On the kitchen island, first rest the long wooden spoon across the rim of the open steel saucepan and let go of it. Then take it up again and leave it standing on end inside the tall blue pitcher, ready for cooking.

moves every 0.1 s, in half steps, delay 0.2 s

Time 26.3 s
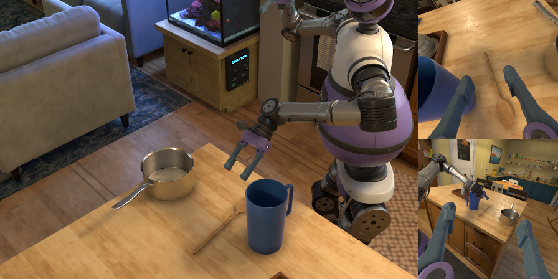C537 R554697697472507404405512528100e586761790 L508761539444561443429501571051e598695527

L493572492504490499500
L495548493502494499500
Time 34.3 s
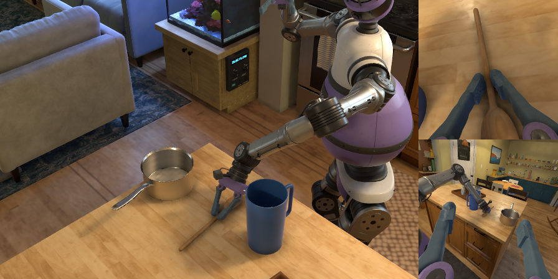C537 R554697697472507404405512528100e586761790 L494798537453570446425500566009e572706538

L498492501502502499500
L495474504502504499500
L490444508500508500500
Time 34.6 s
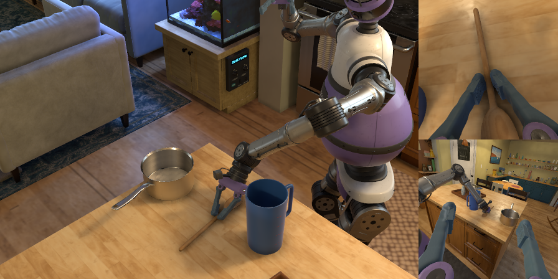C537 R554697697472507404405512528100e586761790 L494798537452570447425500566009e572705538

L488418513498512501500
L480398520500516500500
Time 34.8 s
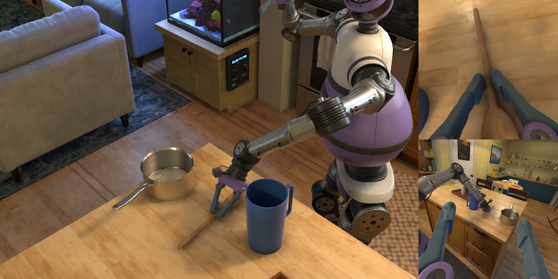C537 R554697696472507404405512528100e586761790 L493792538451570448427500568009e575703537

L472392528499520498500
L460396541500526500500
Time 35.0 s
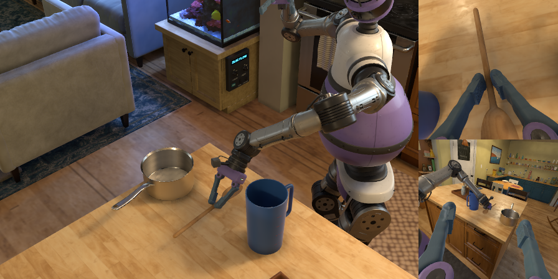C537 R554697697472507404405512528100e586761790 L491782540448570451431500573009e579698536

L448410554500534500500
L437436565500542500500
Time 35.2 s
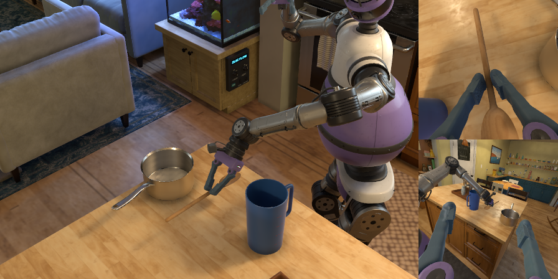C537 R554697697472507404405512528100e586761790 L487770544444570456439500579009e581693536

L428462574500548500500
L424486580500550500500
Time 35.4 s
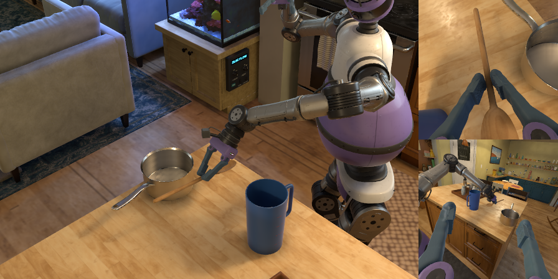C537 R554697697472507404405512528100e586761790 L480762551438570466452500588009e580690538

L422500583501550502500
L428512576501546502500
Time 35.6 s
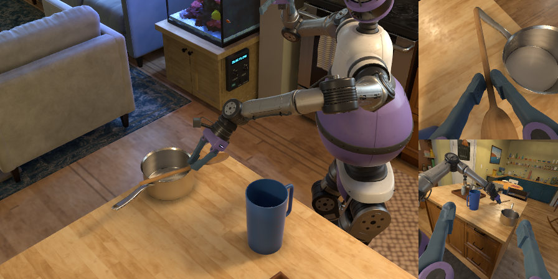C537 R554697697472507404405512528100e586761790 L472760560433571478469500595009e576690542

L436520569501540502500
L448526556501532502500
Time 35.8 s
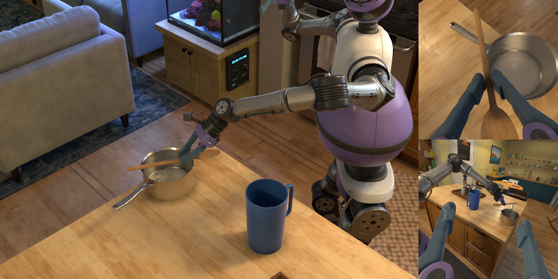C537 R554697697472507404405512528100e586761790 L464761569430570490486500599009e571691546

L461528543501522502500
L476524526500514500500
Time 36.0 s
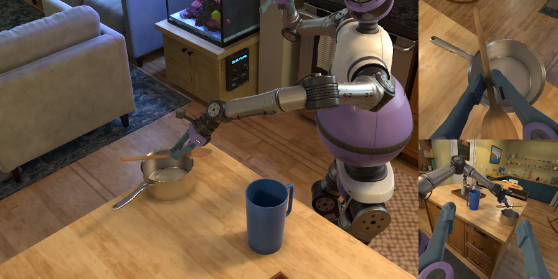C537 R554697697472507404405512528100e586761790 L458764575429570499499500600009e566694549

L486518514500508500500
hold
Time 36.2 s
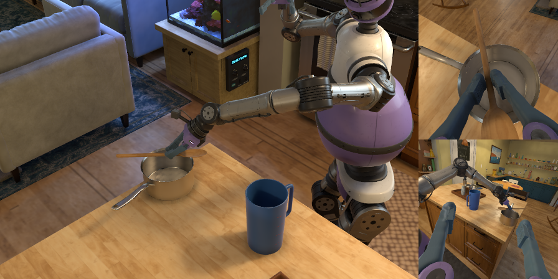C537 R554697697472507404405512528100e586761790 L455767578429570503504500600009e563696551

hold
hold
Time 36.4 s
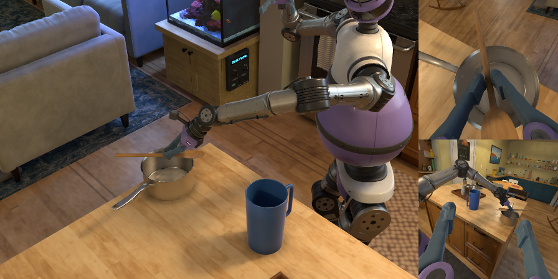C537 R554697697472507404405512528100e586761790 L454768579429570504506500600009e562697552

hold
L500506500
L500514500
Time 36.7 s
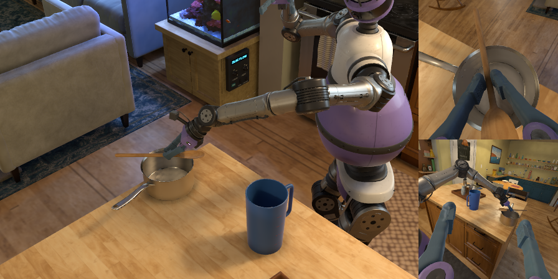C537 R554697697472507404405512528100e586761790 L454767579429570504506500600009e563697551

L500520500
L500524500
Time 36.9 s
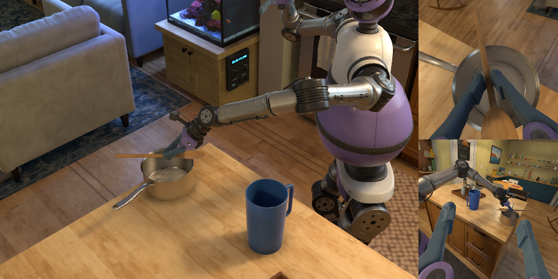C537 R554697697472507404405512528100e586761790 L454769579429570504506500600009e562697552

L500524500
L500522500
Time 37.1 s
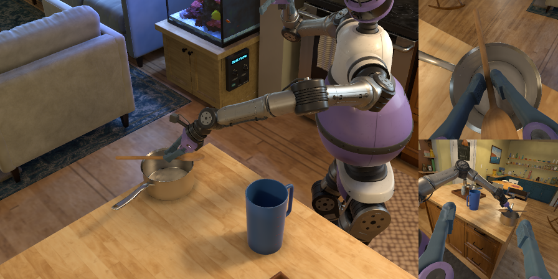C537 R554697697472507404405512528100e586761790 L454771579429570504506500600009e561698552

L500514500
L500508500
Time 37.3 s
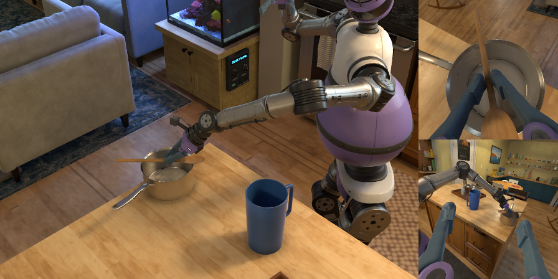C537 R554697697472507404405512528100e586761790 L454774579429570504505500600009e561699552

hold
hold
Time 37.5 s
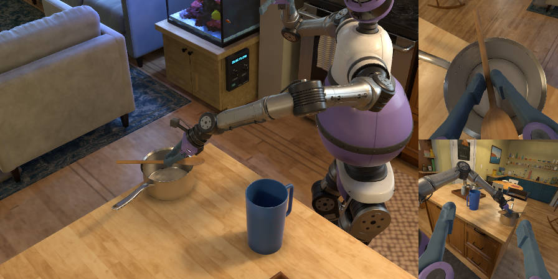C537 R554697697472507404405512528100e586761790 L454775579429570504506500600009e560700553

hold
L500500500500500500528
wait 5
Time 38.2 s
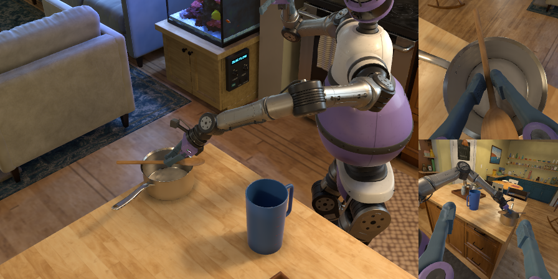C537 R554697697472507404405512528100e586761790 L454775579429570504506500600009e560700553

hold
hold
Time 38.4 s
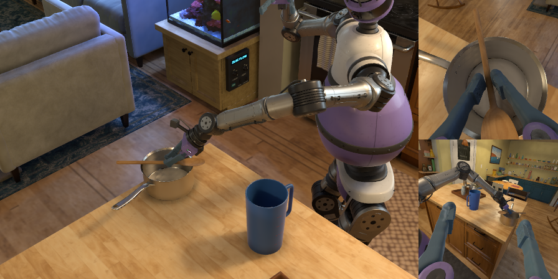C537 R554697697472507404405512528100e586761790 L454775579429570504506500600028e560700553

L503494501
L506482500
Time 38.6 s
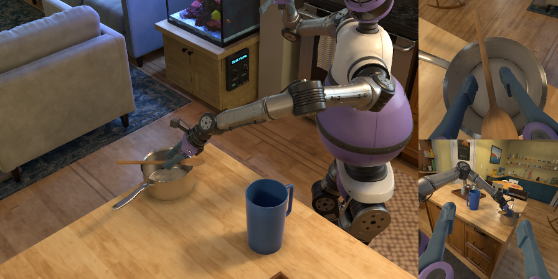C537 R554697697472507404405512528100e586761790 L454775579429570504506500600037e560700553

L515460499500500500506
L525434497
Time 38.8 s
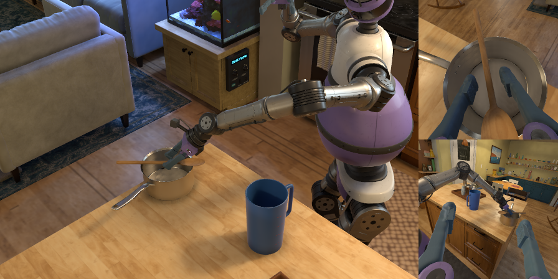C537 R554697697472507404405512528100e586761790 L454774579429570504506500600037e561699552

L538432498500500500508
L553452499
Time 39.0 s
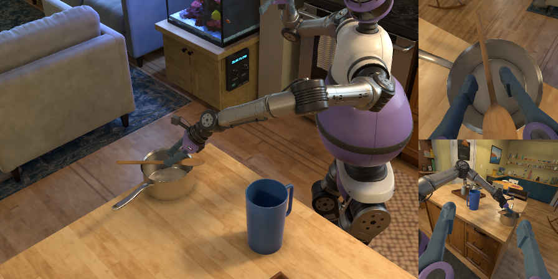C537 R554697697472507404405512528100e586761790 L456769579429570504506500600039e565695550

L552474497500500500500
L537492497
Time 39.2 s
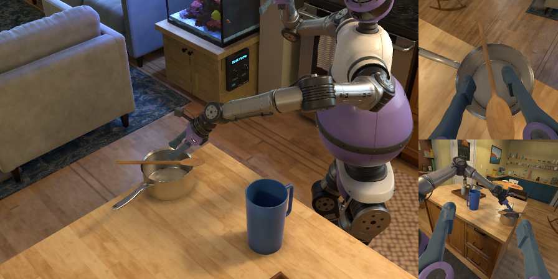C537 R554697697472507404405512528100e586761790 L461761579428570504506500600045e570691547

L521500499500500500500
hold
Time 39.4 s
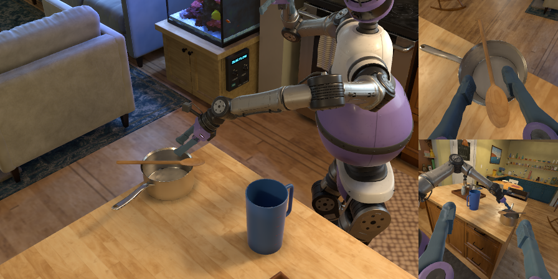C537 R554697697472507404405512528100e586761790 L467759578428569504506500600045e574690544

hold
hold
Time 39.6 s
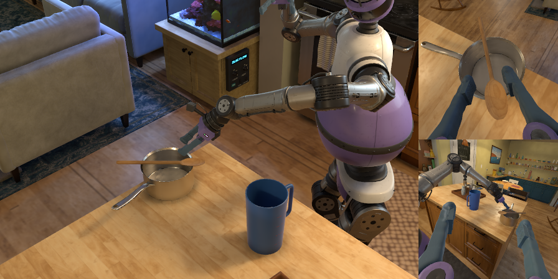C537 R554697697472507404405512528100e586761790 L468759578428569504506500600045e574690544

L498510501
L496520501
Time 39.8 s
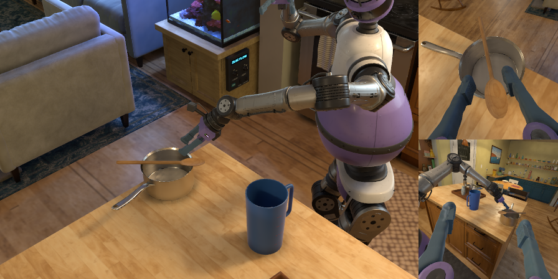C537 R554697697472507404405512528100e586761790 L468759578428569504506500600045e574690544

L492536501
L487548501500500500496
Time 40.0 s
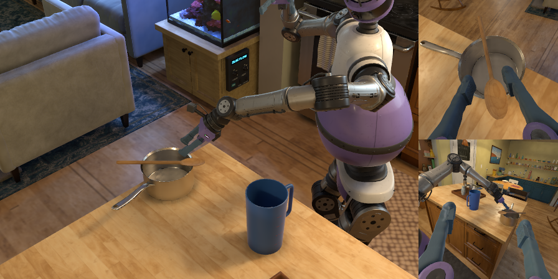C537 R554697697472507404405512528100e586761790 L468761578428569504505500600045e573690544

L478552500
L475548501500500500491
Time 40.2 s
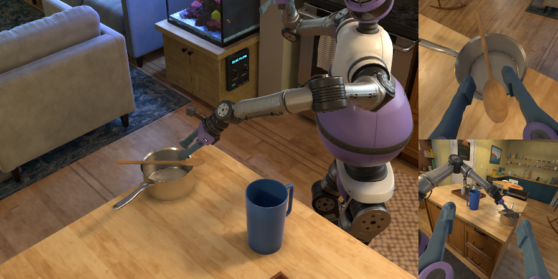C537 R554697697472507404405512528100e586761790 L467767578428570504505500600045e571693545

L475540501
L475528501
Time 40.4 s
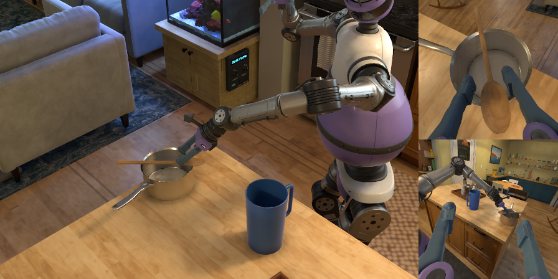C537 R554697697472507404405512528100e586761790 L464772578428570504505500600036e567696547

L481516501
L490510502
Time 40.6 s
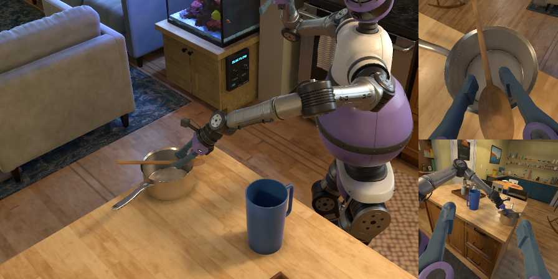C537 R554697697472507404405512528100e586761790 L461776579428570504505500600036e565698549

L496504500
hold
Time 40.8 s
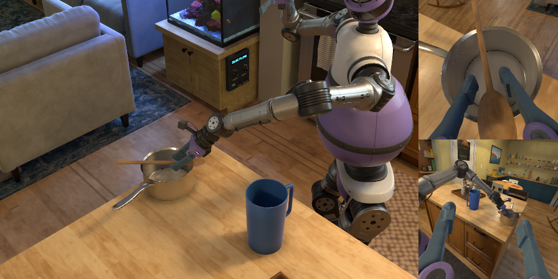C537 R554697697472507404405512528100e586761790 L460777579428570504505500600036e563698550

L500500500
L500500500500500500464
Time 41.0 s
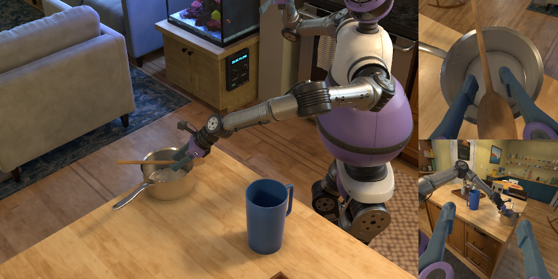C537 R554697697472507404405512528100e586761790 L459777579428570504506500600036e563699550

hold
hold
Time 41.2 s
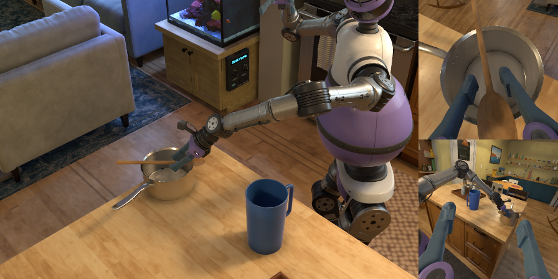C537 R554697697472507404405512528100e586761790 L459777579428570504506500600036e563699550

hold
hold
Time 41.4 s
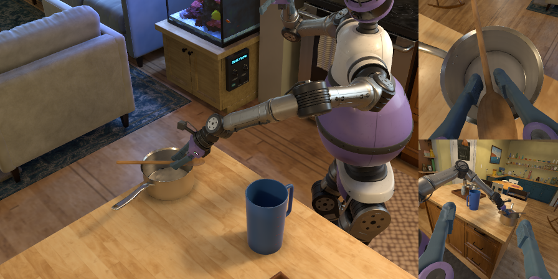C537 R554697697472507404405512528100e586761790 L459777579428570504506500600009e563699550

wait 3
L500494496496502501500
L502488489492506501500
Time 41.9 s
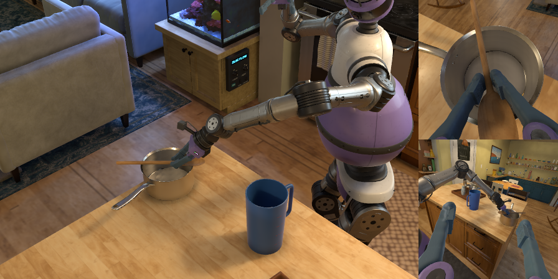C537 R554697697472507404405512528100e586761790 L459777579428570504506500600009e563699550

L505476479487510501500
L508464469481516501500
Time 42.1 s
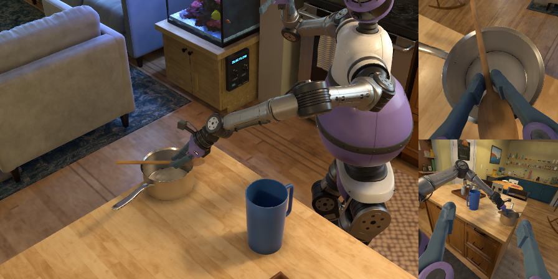C537 R554697697472507404405512528100e586761790 L460776577428569503508503600009e564698549

L515454454474520499500
L523444442468524499500
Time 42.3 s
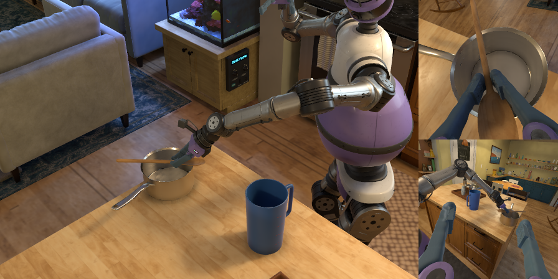C537 R554697697472507404405512528100e586761790 L460772574428569503513510599009e566695548

L532440432462526502500
L543438426460528500500
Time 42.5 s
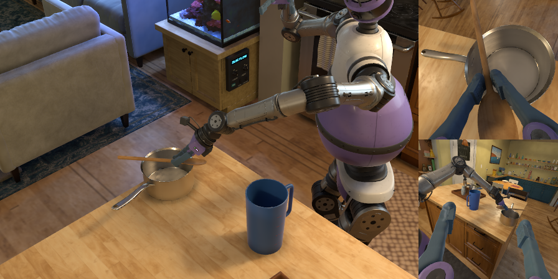C537 R554697697472507404405512528100e586761790 L464764566428569500524525594009e571691546

L550438423459526499500
L553438424459526499500e577494454
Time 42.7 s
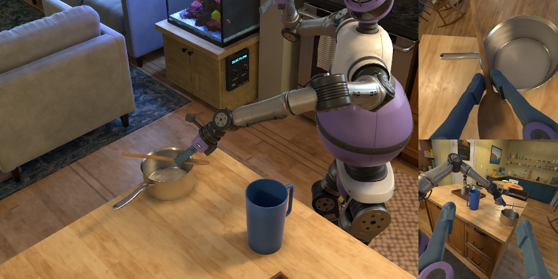C537 R554697697472507404405512528100e586761790 L469757558428569497534539586009e578689541

L556438427458526497500e577500456
L560438428457524495500
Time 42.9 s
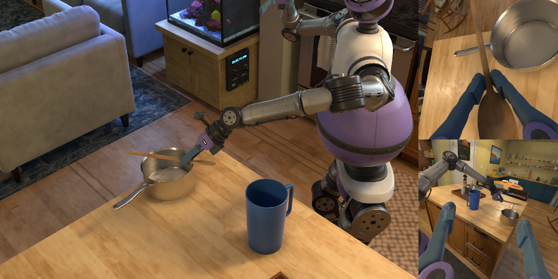C537 R554697697472507404405512528100e586761790 L473752551427569494540549578009e587688536

L561436430457522495500
L562434432459522494500
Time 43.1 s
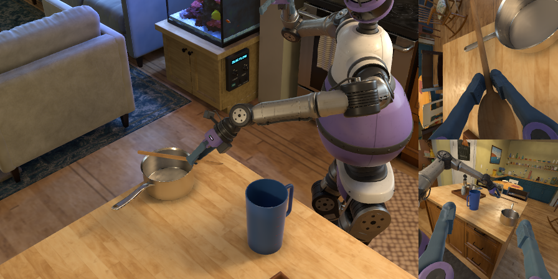C537 R554697697472507404405512528100e586761790 L480745544428569491548559565009e595688531

L563432435459522492500
L565432439458522490500
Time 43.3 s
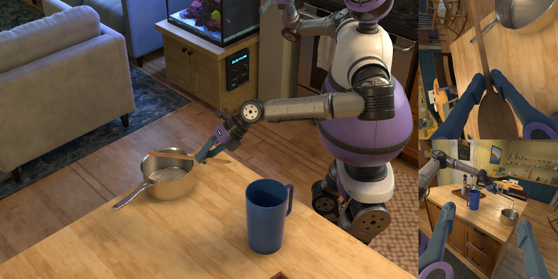C537 R554697697472507404405512528100e586761790 L487738536428568486554567551009e604689528

L566430443457522488500
L566428447456524487500
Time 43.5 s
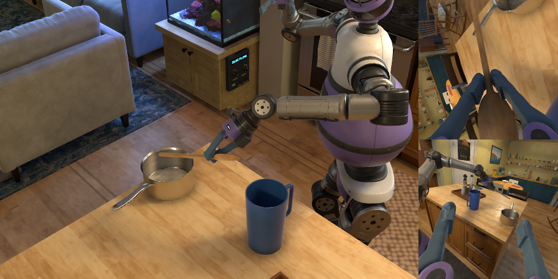C537 R554697697472507404405512528100e586761790 L496729528429568481561573530009e612691525

L565428452456524485500
L564428454454524485500
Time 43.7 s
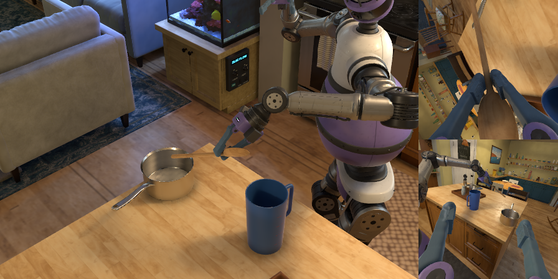C537 R554697697472507404405512528100e586761790 L501723524430568478566574517009e619692524

L564428461453524484500
L562428466452524480500
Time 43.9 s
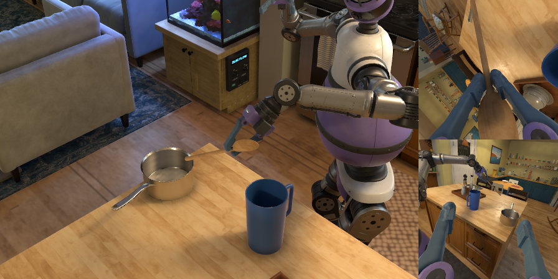C537 R554697697472507404405512528100e586761790 L508715519431567474570571497009e625691524

L558432474453524477500
L557438481452524475500
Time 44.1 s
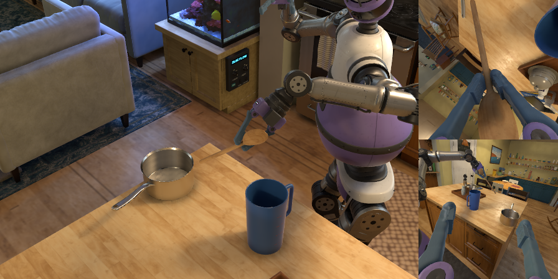C537 R554697697472507404405512528100e586761790 L515708516433567468574564478009e630689526

L553448488451526473500
L547458495453528473500
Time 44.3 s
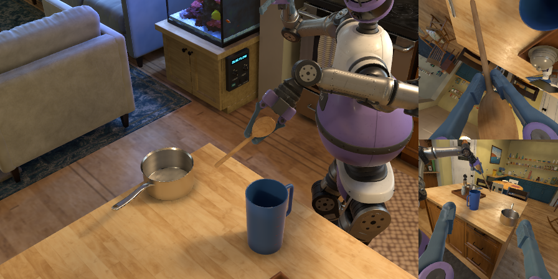C537 R554697697472507404405512528100e586761790 L521701514435567463576552461009e634686528

L539470502455526472500
L533482507460522473500
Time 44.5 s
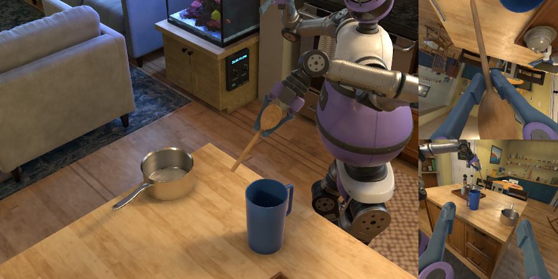C537 R554697697472507404405512528100e586761790 L527695513438566456575531441009e637683530

L525492510467518476500
L518500508476514481500
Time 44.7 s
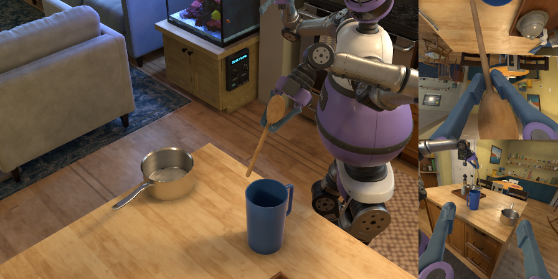C537 R554697697472507404405512528100e586761790 L530694514441565452573518434009e639681532

L510504505485510489500
L506504504491506493500
